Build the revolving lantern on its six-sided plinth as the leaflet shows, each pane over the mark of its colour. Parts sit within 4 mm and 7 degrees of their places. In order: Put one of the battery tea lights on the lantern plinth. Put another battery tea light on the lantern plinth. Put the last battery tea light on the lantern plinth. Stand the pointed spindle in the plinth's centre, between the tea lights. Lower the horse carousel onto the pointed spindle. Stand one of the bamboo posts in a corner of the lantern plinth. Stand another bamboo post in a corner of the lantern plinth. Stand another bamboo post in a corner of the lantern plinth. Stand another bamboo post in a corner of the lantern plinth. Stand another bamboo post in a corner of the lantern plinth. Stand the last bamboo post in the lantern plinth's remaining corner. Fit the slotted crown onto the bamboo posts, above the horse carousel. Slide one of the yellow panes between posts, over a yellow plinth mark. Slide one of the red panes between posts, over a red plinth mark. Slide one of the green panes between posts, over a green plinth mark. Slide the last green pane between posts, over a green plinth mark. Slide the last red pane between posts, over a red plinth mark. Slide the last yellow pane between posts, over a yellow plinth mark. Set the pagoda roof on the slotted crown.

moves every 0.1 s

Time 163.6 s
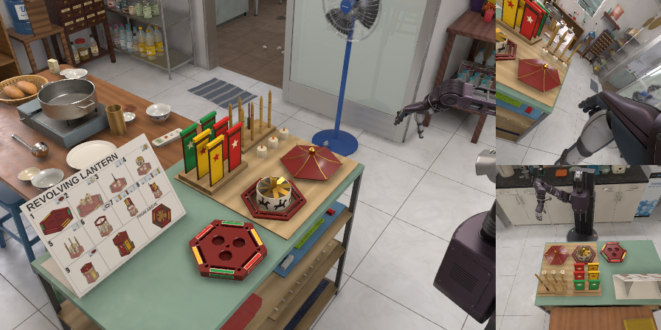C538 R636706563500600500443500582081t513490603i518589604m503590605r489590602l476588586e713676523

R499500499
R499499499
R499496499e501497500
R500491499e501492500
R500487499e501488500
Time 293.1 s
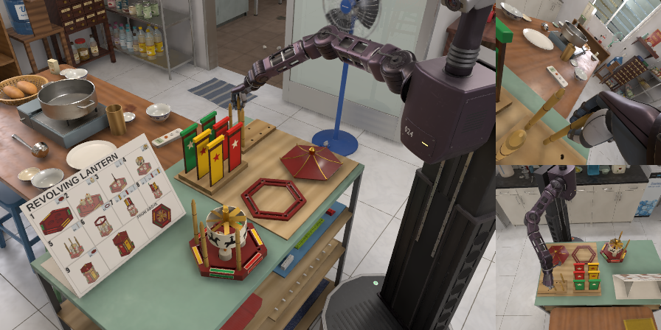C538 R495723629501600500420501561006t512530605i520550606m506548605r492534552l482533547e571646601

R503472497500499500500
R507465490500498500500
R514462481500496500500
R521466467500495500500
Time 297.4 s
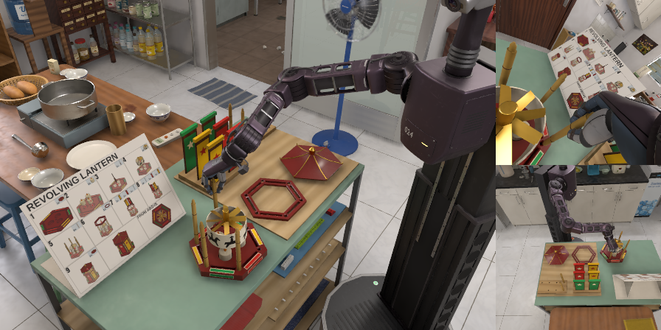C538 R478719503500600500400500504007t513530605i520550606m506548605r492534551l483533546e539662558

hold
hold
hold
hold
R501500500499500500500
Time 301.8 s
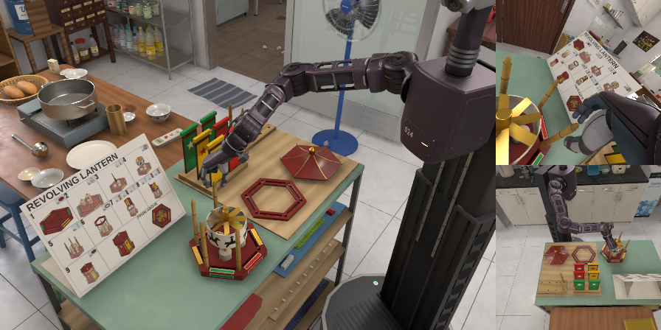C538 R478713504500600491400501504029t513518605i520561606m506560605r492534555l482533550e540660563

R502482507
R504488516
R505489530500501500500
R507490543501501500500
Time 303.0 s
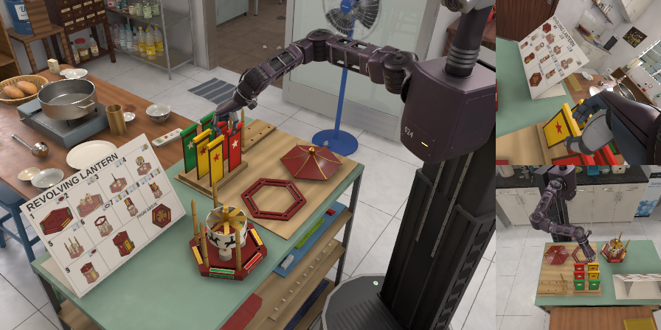C538 R486700556500600495400500508029t513519605i520561606m506560605r492534555l482533550e564646596

R512497557
R513501557502501500500
R515506556502502500500
R515509555
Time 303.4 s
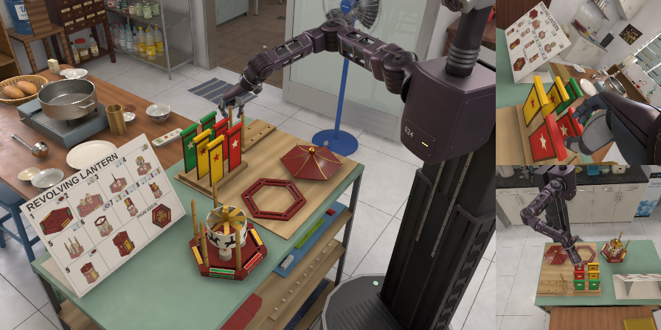C538 R491701580500600497401500510029t513519605i520561606m506560605r492534555l482533550e575641603

R515511555501502500500
R514512553502501500500
R512512546502501500500
R510513537
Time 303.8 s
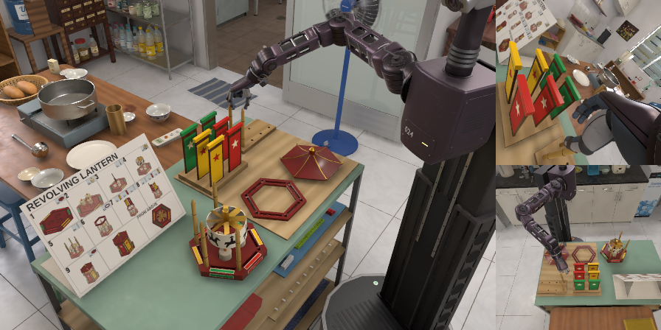C538 R496706601500600499401500512029t513519605i520561606m506560605r492534555l482533550e582638606

R507512524501501500500
R505511514
R502506505
R501502501
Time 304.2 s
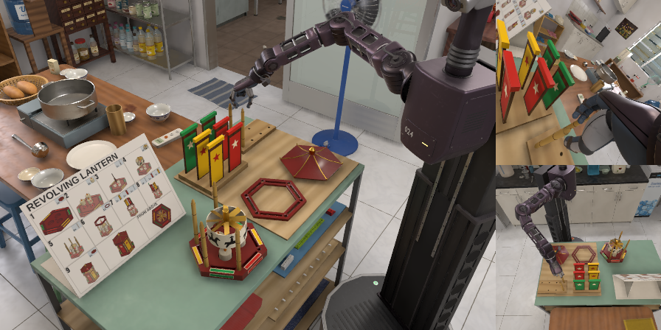C538 R498710609500600499401500513029t513519605i520561606m506560605r492534555l482533550e582638606

hold
hold
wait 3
R500500497
R500500496
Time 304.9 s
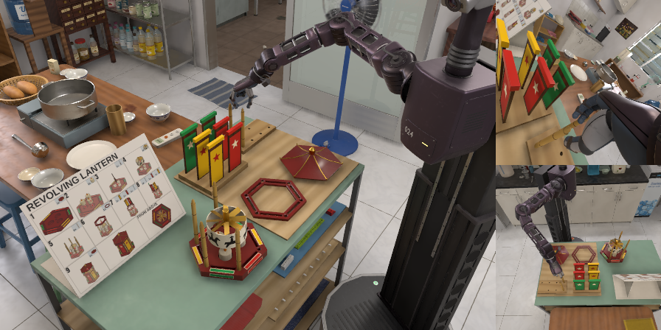C538 R498710609500600500401500513029t513519605i520561606m506560605r492534555l482533550e582638606

hold
R500499498
hold
Rt500502500i500497500m500499500
R500503499t500506500i500493500m500495500
R500509498i500493500
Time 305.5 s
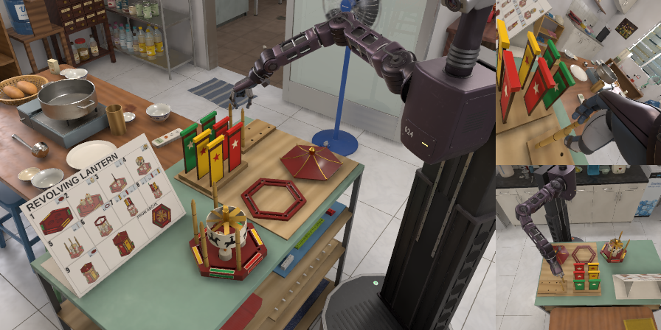C538 R498710609500600500401500513025t513521605i520558606m506559605r492534555l482533550e582638606

R500516498t500505500i500493500m500495500
R500522499t500505500i500493499m500495500
R500525499t500505500i500493499m500495500
R501525499t500505500i500494500m500495500
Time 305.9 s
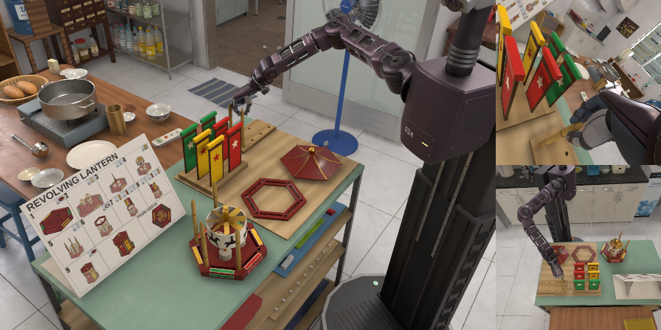C538 R498718609500600500401500513010t513527605i520548605m506552605r492534555l482533550e579641605

R501521498t500505500i500495500m500495500
R501514498t499500500i500495500m500499500
R501508498t500505498i499498499m499498499r500500499l500500499
Ri499500499r500500498l500500498
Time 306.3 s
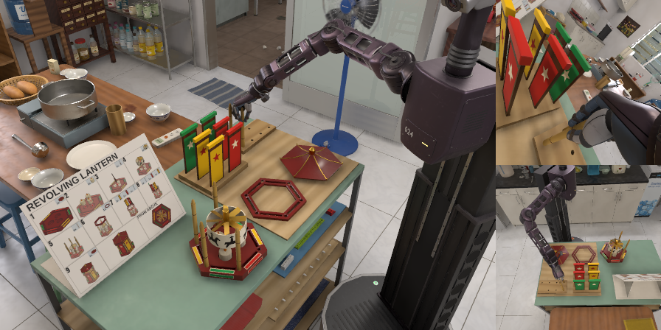C538 R498725609500600500401500513005t513529605i520543606m505550606r492534555l482533550e576643604

Rt500507498i499499499m500496498
Rm500495499r500500498l500500498
Rt500505499
Rr500501498
hold
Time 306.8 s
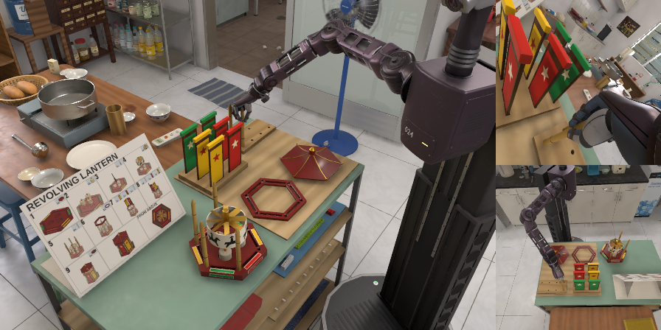C538 R498725609500600500401500513004t513530605i519543605m505550606r492534552l482533547e576643604

hold
R500495498
R500490498
R500483498
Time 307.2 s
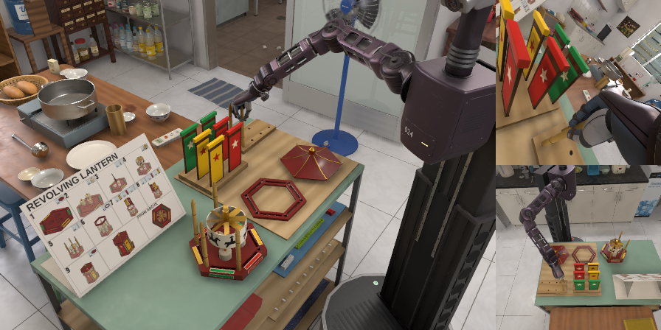C538 R498723609500600500401500513004t513530605i519543605m505550606r492535551l482533547e577642604

R502481497
R504481491500499500500
R508483483500498500500
R513482469500497500500e515492506
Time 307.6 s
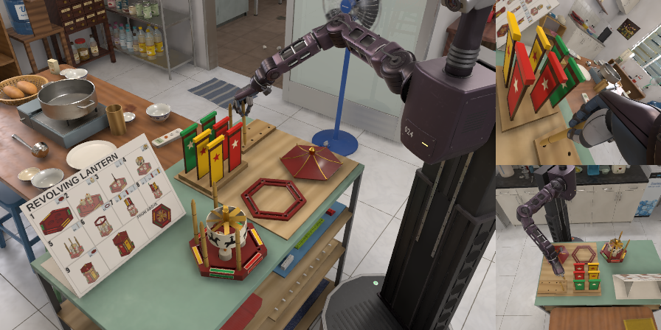C538 R500716605500600500401500511004t513530605i519543605m505550606r492535551l482533547e580639606

R517481457500496500500e516492506
R519482448500494500500t499505499m500495498l500501499e515494505
R518483444499493500500
R515487442499492500500
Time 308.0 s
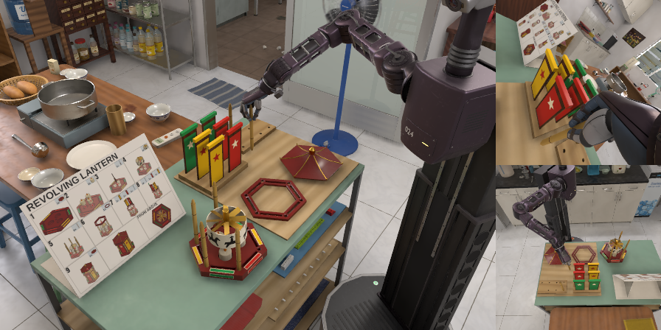C538 R507708584499600500400499503004t513529605i519543605m505550606r492535551l482534546e586636608

R512489442500492499500
R510493439500491499500
R507494438500491500500
R505497438500491500500
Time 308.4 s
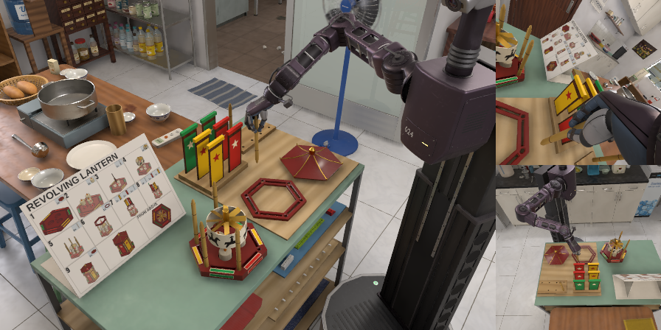C538 R510705561499600500400499491004t513529605i519543605m505550606r492535551l482534546e582638606

R503500439500491499500
R501502438499491499500
R499503439499490500500
R498505438500490500500
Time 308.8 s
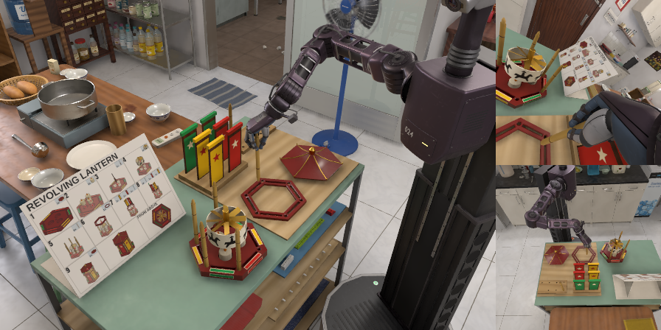C538 R510706536500600500402500478004t513529605i519543605m505550606r492535551l482534546e569645600

R498506438500491500500e461519470
R498508439500491500500e462517466
R499508440500491500500e465517463
R500510440500492500500e467518459
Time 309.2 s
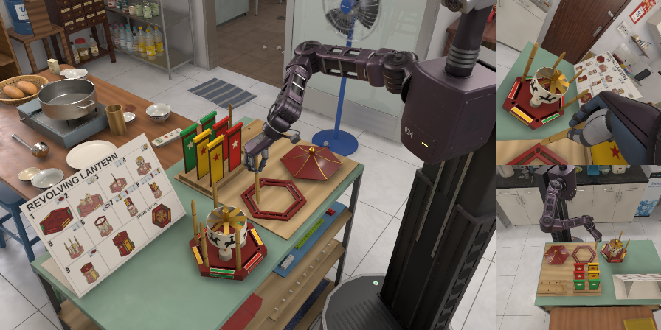C538 R509710512501600500406500466004t513529605i519543605m505550606r492535551l482534546e553653586

R500510441499492501500
R501511442500493501500
R501512443500493500500t498506498m500495497
R502512449500494500500
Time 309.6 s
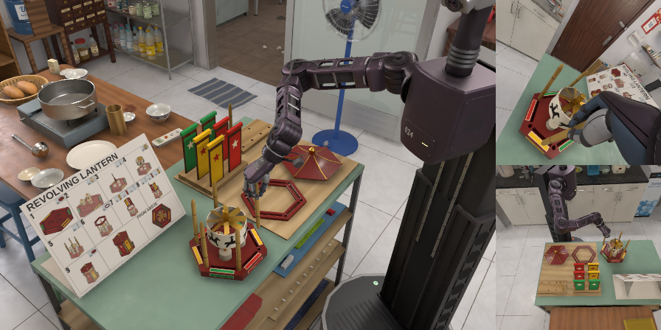C538 R509715489501600500410500457004t512529605i519543605m505550606r492535551l482534546e542660568

R502512456499495500500
R502511469e492508473
R502509480500498501500t500506498i501500500
R502504491500499501500
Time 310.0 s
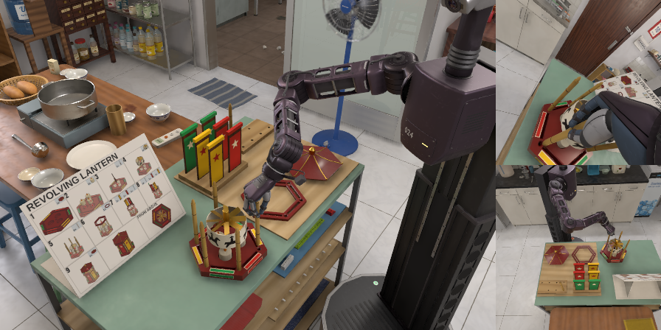C538 R509719477500600500412500453004t512530605i520543605m506550606r492535551l482534546e538664556

R502501497
hold
hold
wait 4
Rt500504499i499499500m500496499l501499500
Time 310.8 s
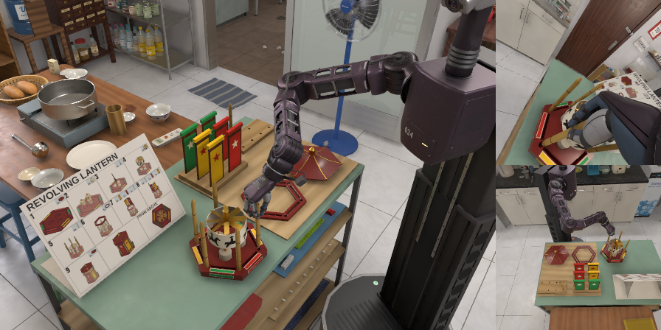C538 R510719477500600500412500453004t512530605i520543605m506550606r492535551l482534546e538664555

R501499500
hold
hold
R502500500
Rm500497499l501499500
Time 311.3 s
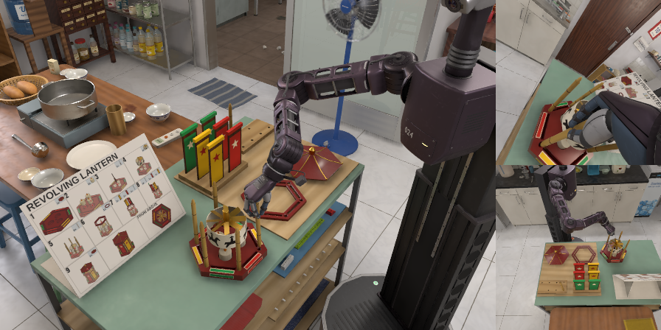C538 R510719478500600500412500453004t512529605i519543605m506550606r492535551l482533546e539664556

hold
R501499499
hold
hold
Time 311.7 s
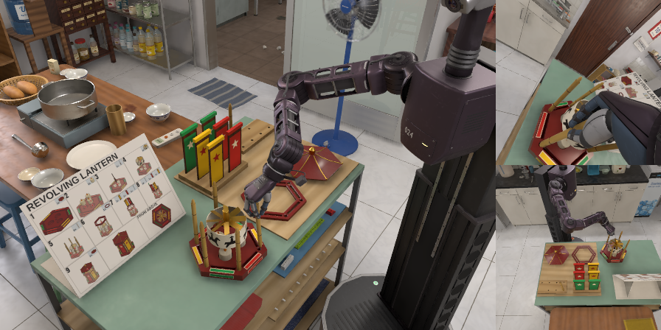C538 R510719478500600500412500453005t512529605i519543605m506551606r492535551l483532546e539664556

R502501499500500501500
R503503499499500504500
R504505498499500505500
R503505498
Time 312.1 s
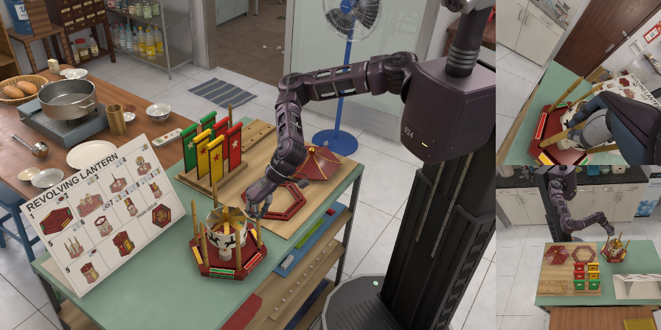C538 R510720477495600499412495453005t512529605i519543605m506551606r492535551l483532546e539666556

R503505497501500501500
R502505498502500501500
R502505498503500501500
R502506499
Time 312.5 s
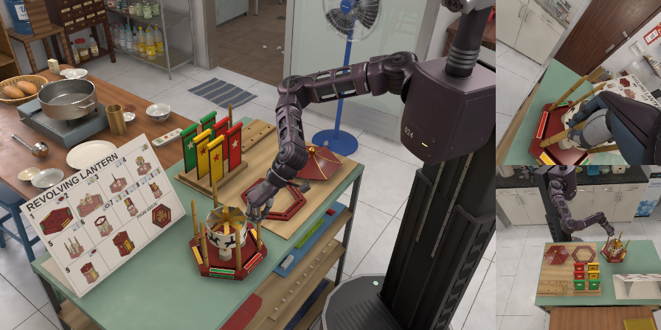C538 R511723477494600501412496453005t512529605i519543605m506551606r492535551l483532546e539667554

R502506499502500500500
R501506499
R501504499
hold
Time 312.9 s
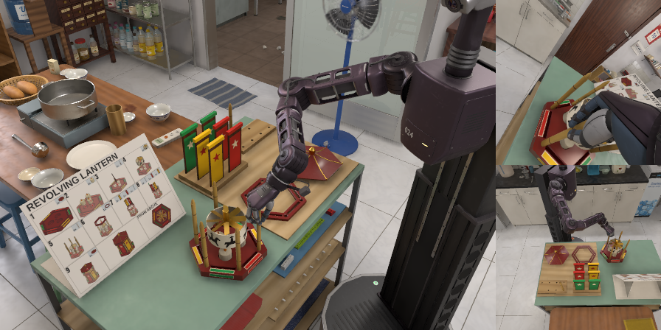C538 R511725476495600502412496453004t512529605i519543605m506550606r492535551l483532546e539668553

R501501500
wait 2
R501500500t500504499
R501499500t500501500m500499500
Rt500499500i500501500m500501500
R501498499t500497500i500503500m500503500
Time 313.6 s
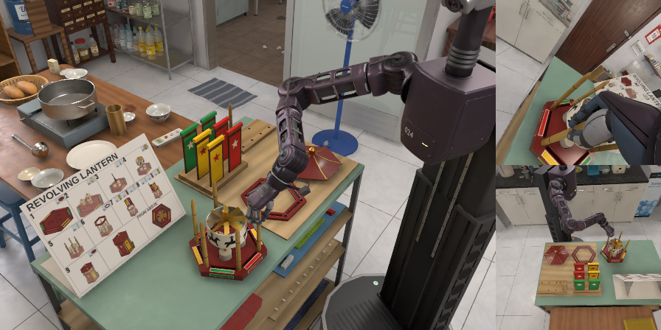C538 R511725477495600503412496453006t512528605i519543605m506552607r492535551l483532546e539668553

R501492499t500495499i500506500m500505499
R501485499t500488500i500516501m500511499r500500502l500500501
R501475499t500491500i500515500m499508499r500499502l500500502
R501469499t501495500m499504500r500499502l500500502
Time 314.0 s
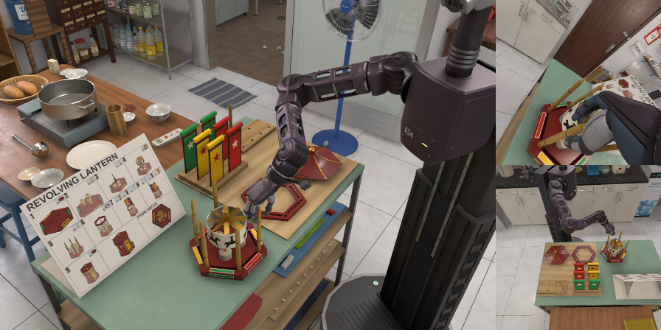C538 R511718477494600502412496453028t512518605i519558605m506561605r492534553l483532548e539666554

R501469500r500500502l500501502e495482503
R501476501m500499500r500500502
R499482506500501500500i501500500l500500501
R496488514500502500500l500500501
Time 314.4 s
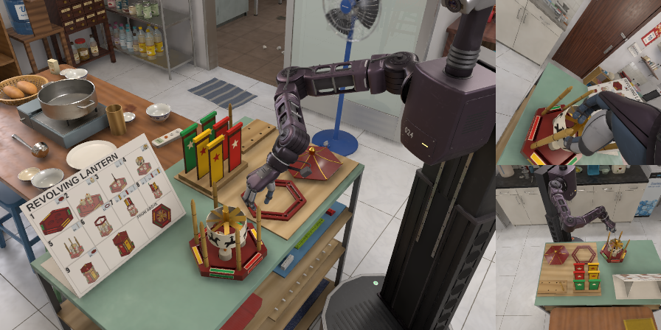C538 R510709478495600502411496454030t513518604i520560605m505560606r492534555l482533550e537660556

R492491529500504499500
R488492541500506499500
R485492551500508500500
R485492555500509500500
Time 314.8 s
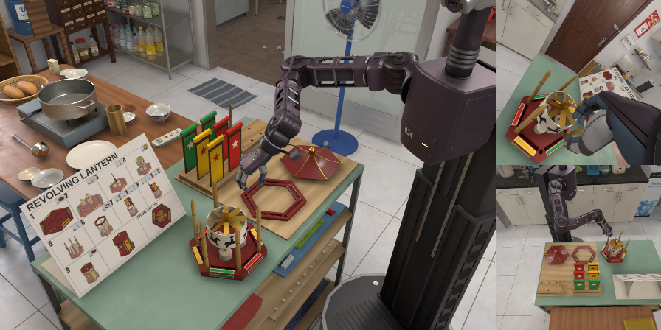C538 R505706495495600503408497462030t513518604i520560605m505560606r492534555l482533550e541657568

R484492556500511500500e521486540
R485493556500512499500e522485537
R484493557500512499500e523485534
R485493557500512499500
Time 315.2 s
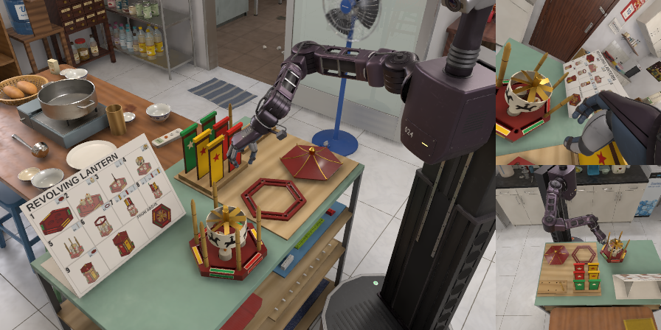C538 R498703519497600503403498477030t513518604i520560605m505560606r492534555l482533550e550651583

R485493557500513500500
R486494557500513500500
R487495558500513500500
R489495557500514500500
